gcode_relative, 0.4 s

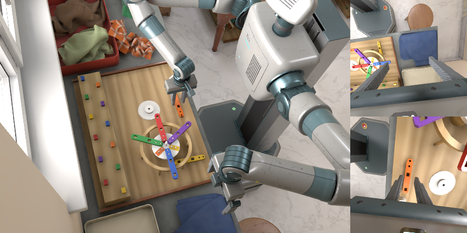R 372 -62 60, 0 0 -100, 100 1 0, 36. L 417 442 367, 0 0 -100, 0 100 0, 128. Base. Camera 717 677 1465, -20 -42 -89, -95 29 7

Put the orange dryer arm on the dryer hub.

T1 G91 G1 X0.0 Y-0.6 Z-0.4 A0.2 B-0.1 C0.0 S36.0
